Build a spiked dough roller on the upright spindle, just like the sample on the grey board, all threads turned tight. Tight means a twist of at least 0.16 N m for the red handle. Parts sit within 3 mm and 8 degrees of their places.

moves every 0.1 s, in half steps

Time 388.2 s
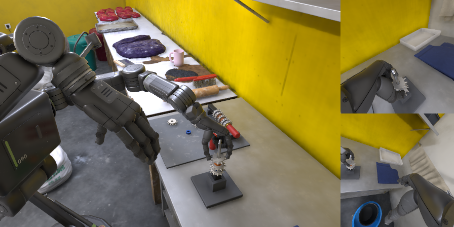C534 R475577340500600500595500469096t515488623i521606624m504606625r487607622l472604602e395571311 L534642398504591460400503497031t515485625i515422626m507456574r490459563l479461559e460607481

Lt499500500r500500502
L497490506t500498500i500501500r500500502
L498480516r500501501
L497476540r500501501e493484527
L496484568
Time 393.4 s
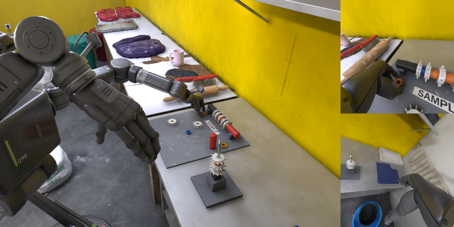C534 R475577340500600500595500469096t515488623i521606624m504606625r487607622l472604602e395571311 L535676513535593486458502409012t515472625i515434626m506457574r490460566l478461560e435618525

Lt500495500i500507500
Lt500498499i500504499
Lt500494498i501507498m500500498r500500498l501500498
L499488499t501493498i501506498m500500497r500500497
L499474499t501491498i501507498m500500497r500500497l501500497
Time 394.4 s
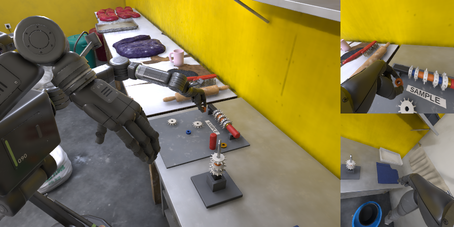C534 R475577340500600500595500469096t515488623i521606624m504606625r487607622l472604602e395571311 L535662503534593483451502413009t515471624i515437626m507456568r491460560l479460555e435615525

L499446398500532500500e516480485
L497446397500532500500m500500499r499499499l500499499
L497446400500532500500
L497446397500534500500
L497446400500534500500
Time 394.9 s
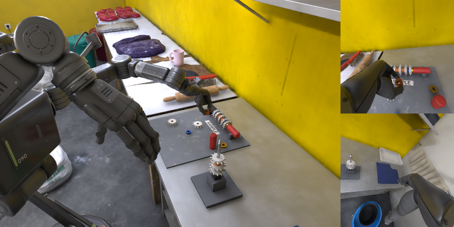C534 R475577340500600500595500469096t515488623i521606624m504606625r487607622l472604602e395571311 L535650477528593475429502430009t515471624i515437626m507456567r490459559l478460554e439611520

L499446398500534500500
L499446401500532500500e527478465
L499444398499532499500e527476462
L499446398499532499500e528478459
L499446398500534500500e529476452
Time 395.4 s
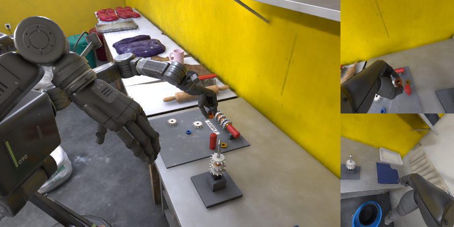C534 R475577340500600500595500469096t515488623i521606624m504606625r487607622l472604602e396571312 L535637452520593468412502452009t515471624i515437626m507456567r490459559l478460554e446606511

L499446398500534500500
L497446400500532500500
L497450400500532500500
L499446398499532499500
L499446398499532499500e525476434
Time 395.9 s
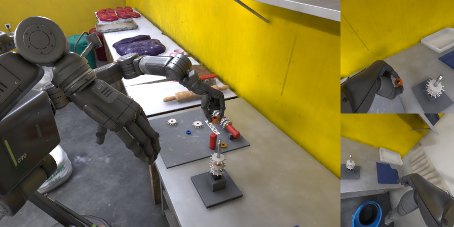C534 R475577340500600500595500469096t515488623i521606624m504606625r487607622l472604602e395570311 L535625429510593464403502477009t515471624i515437626m507456566r490459559l478460554e453601497

L499448401499530499500e522472431
L497450408500528500500
L497458425500522500500
L497468445
L499482467
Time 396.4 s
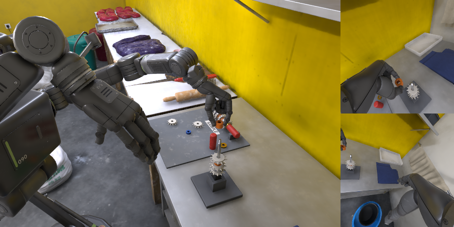C534 R475577340500600500595500469096t515488623i521606624m504606625r487607622l472604602e395571311 L535615408503593463400502497009t515471624i515437626m507456566r490459559l478460554e457595482

L497490486499500499500
L497496494
hold
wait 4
L497498503
hold
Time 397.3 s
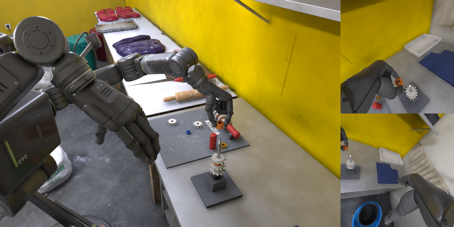C534 R475577340500600500595500469096t515488623i521606624m504606625r487607622l472604602e395571311 L535614406503593462400502497009t515471624i515437626m507456566r490459559l478460554e457595480

hold
hold
L496500479
L495502460
L494510456
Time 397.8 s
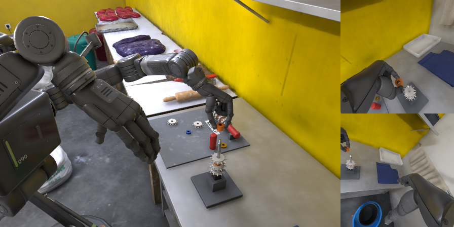C534 R475577340500600500595500469096t515488623i521606624m504606625r487607622l472604602e395571311 L535615403503593462400502497009t515471624i515437626m507456566r490459559l478460554e458595477

L495520466
L496528482
L496530493
L496530501
L497532503
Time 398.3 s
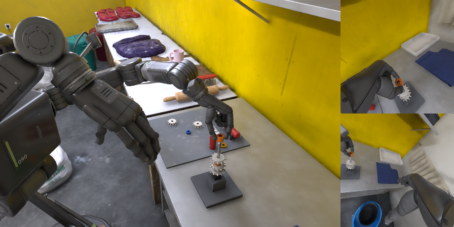C534 R475577340500600500595500469096t515488623i521606624m504606625r487607622l472604602e395571311 L534622399503593462400502497009t515471624i515437626m507456566r490459559l478460554e459598476

L497542500e501516510
L497552500e503518509
L499558501
L499556501
L497550500
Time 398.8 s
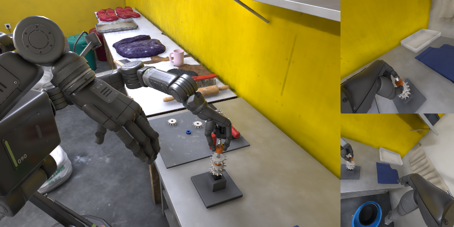C534 R475577340500600500595500469096t515488623i521606624m504606625r487607622l472604602e395571311 L534635399503593462400502497009t515471624i515437626m507456566r490459559l478460554e459603478

L497532500
L497514500
hold
hold
Lt500495499i501506499
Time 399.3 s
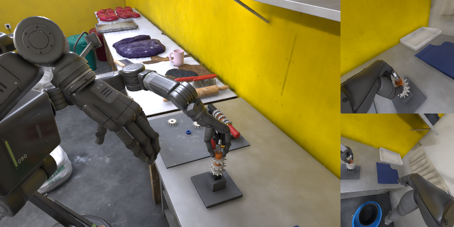C534 R475577340500600500595500469096t515488623i521606624m504606625r487607622l472604602e395571311 L534639399503593462400502497009t515471624i515437626m507456566r490459559l478460554e460606479

Lt500498500i500502500
Lt500501500i500499500
Lt500501500
Lt500502500i500498500
Lt500502500i500498500
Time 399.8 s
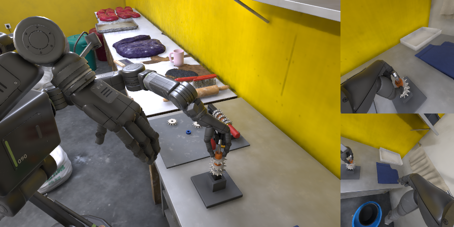C534 R475577340500600500595500469096t515488623i521606624m504606625r487607622l472604602e395571311 L534639399503593462400502497012t515473625i515435626m507456566r490459559l478460554e460606479

Lt500505500i500494500m500500501r500500501l500500501
Lt500510500i500489500m500500502r500501503l500501502
Lm500499504r500501505l500501504
Li500495499m499500506r500501505l501501504
Lr500500502
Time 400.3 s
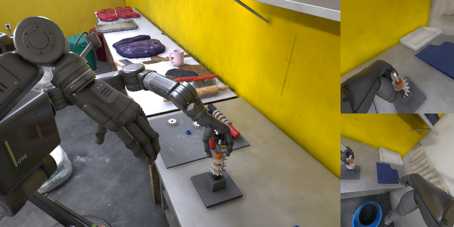C534 R475577340500600500595500469096t515488623i521606624m504606625r487607622l472604602e395571311 L534639399503593462400502497028t515483625i515424625m506456572r490460565l479461558e460606479

Lm500501503r500500502
L497496503l500500501
L498486510m500500501
L497476523
L495480549
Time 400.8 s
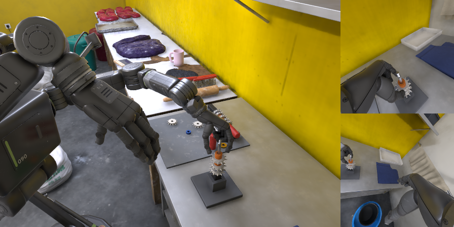C534 R475577340500600500595500469096t515488623i521606624m504606625r487607622l472604602e395571311 L534637401503593462400502497028t515483625i515424625m506456574r490460566l478461559e459605481

L495492575
L493510596500498500500e476510579
L490524605500496500500e472512583
L488534606500494500500e468516582
L488536606500494500500
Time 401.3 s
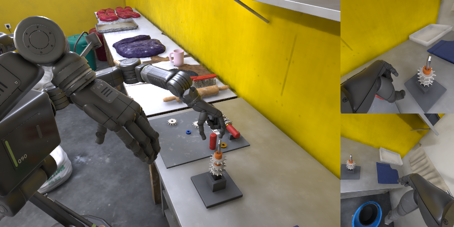C534 R475577340500600500595500469096t515488623i521606624m504606625r487607622l472604602e395571311 L533641423504593462400502494028t515483625i515424625m506456574r490460566l478461559e453607499

L488536606500494500500
L488536606501494501500
L488534603501492501500
L488534603500492500500
L487536604500494500500
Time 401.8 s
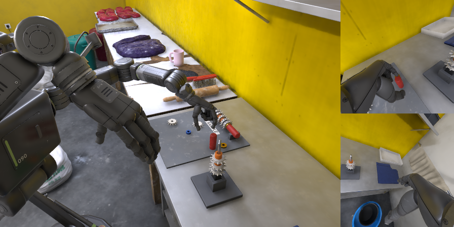C534 R475577340500600500595500469096t515488623i521606624m504606625r487607622l472604602e395571311 L530651452507593463401502488028t515483625i515424625m506456574r490460566l478461559e443613516

L488536606500494500500e451510553
L488536606500494500500e455506546
L488534603500492500500
L488536603501492501500
L488534603503492500500
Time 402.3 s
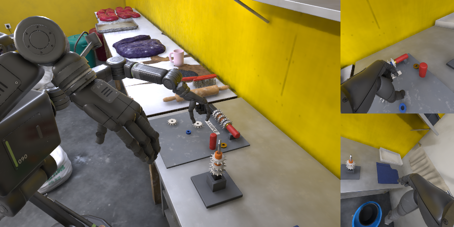C534 R475577340500600500595500469096t515488623i521606624m504606625r487607622l472604602e396571311 L528660476508593463402502483028t515483625i515424625m506456574r490460566l478461559e431616528

L489532597501494499500
L490528588500494500500
L492520566
L494512542
L495506521
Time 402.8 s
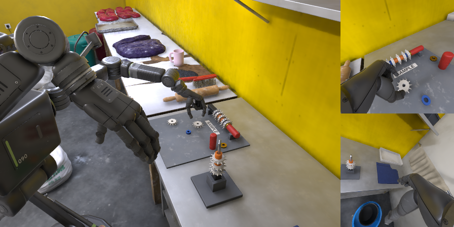C534 R475577340500600500595500469096t515488623i521606624m504606625r487607622l472604602e395571311 L527667496509593464402502479028t515483625i515424625m506456574r490460566l478461559e423618534

L497500508
hold
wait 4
L499498499
L499500496
L500508489
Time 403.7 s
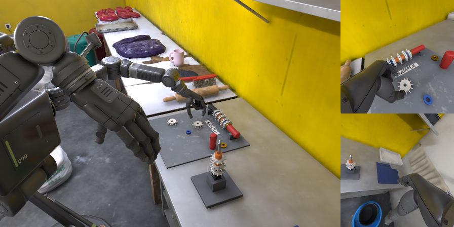C534 R475577340500600500595500469096t515488623i521606624m504606625r487607622l472604602e395571311 L527667497510593464402502479028t515483625i515424625m506456574r490460566l478461559e423618534

L502518479
L503526477
L503530483
L500528492
L497524497
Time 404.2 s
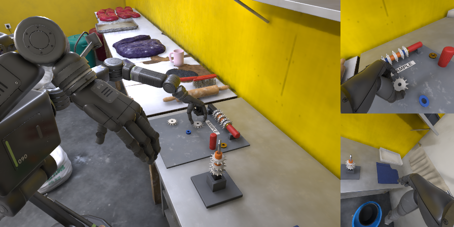C534 R475577340500600500595500469096t515488623i521606624m504606625r487607622l472604602e396571311 L528674493509593464402502479028t515483625i515424625m506456574r490460566l478461559e425619532

L496514499
hold
hold
hold
Lt500497499i500502500
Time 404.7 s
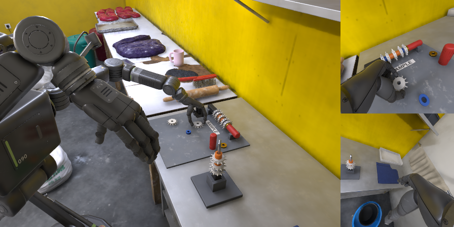C534 R475577340500600500595500469096t515488623i521606624m504606625r487607622l472604602e396571311 L528676493510593464402502479029t515483625i515423625m506456574r490460566l478461559e426620532

Lt500495500i500504501
Li500504500
Li500505500
Lt500495500i500507500
Lt500494500
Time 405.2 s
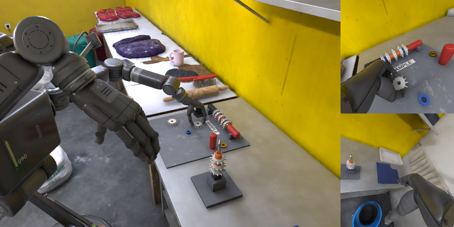C534 R475577340500600500595500469096t515488623i521606624m504606625r487607622l472604602e396571312 L527676493510593464402502479025t516481625i515426626m506456574r490460566l478461559e426620532

Li500503500
Lt499494499i500501499
Lt499494499
Lt499498499i500504499
Lt500490498i501513498m500500499r500500499l501500499
Lt500481495i502521495m500500497r500500497l501500497
L497498500t501475493i503526492
L497486500m500500497r500500497l501500497
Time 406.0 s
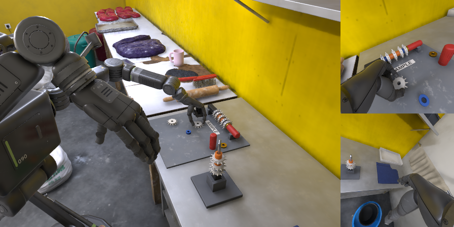C534 R475577340500600500595500469096t515488623i521606624m504606625r487607622l472604602e396571312 L528676493510593464402502479021t516478625i515428626m506456572r490460563l479461557e426620532

L497470497m500500497r500500497
L500444483t501478494i504523494m500500497l500500498e500482500
L501430466t500485497i503516497m500500497r500500497l500500498
L504426438501504499500t500487497i502513497m500500497l500499498
L504432415500506500500m500500497r500499497l500499498
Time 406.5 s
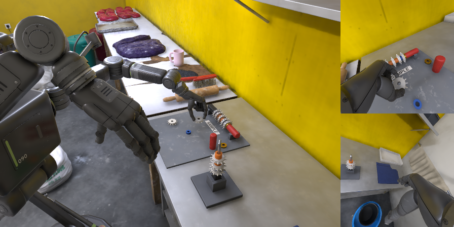C534 R475576340500600500595500469096t515488623i521606624m504606625r487607622l472604602e395571311 L528664487509593464402502480022t516479625i516428626m506456567r490460559l479460554e427616531

L507434404500506500500m500500497l500499498
L507434401500506500500m500500497
L509434403500506500500m500499498r500499499l500499499
L506434402500508500500
L507434401500508500500
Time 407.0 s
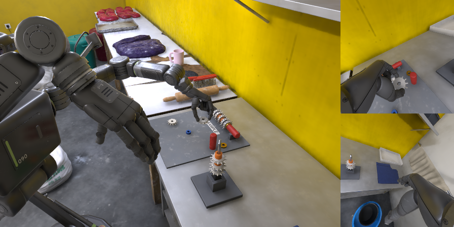C534 R475577340500600500595500469096t515488623i521606624m504606625r487607622l472604602e395571311 L530648463507593463401502485022t516479625i515428626m506455563r490459557l478459551e438613522

L507436404500506500500r499499499l500499499e548474446
L509434403499506499500e545470443
L506434402499506499500e542468440
L506434402501508499500e541464433
L506436402501508499500
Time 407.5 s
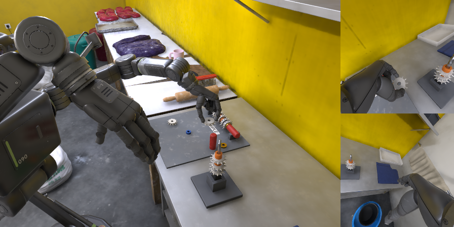C534 R475577340500600500595500469096t515488623i521606624m504606625r487607622l472604602e396571311 L533633439505593463400502491022t516479625i515428626m506455563r490458556l478458551e448606508

L507434401499508499500
L506438402500506500500
L506438408500506500500
L506444417
L504456438
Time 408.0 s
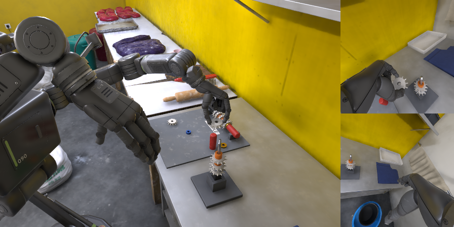C534 R475577340500600500595500469096t515488623i521606624m504606625r487607622l472604602e395571311 L535618416503593463400502496022t516479625i515428626m506455563r490458556l478458551e456598488

L501470458
L499484479
L497490491
L499494499
hold
